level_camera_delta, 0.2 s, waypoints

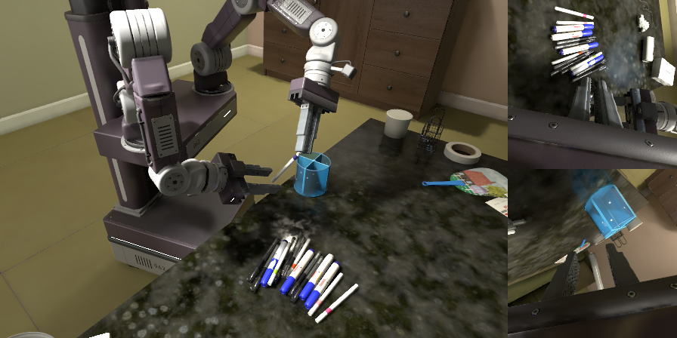R 40 499 673, 79 39 46, -34 -35 87, 40. L 114 400 664, -20 77 -61, -82 -47 -33, 8. Camera 633, 0 57 82, 100 0 0

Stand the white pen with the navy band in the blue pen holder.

R497501498 L500500500500500500492
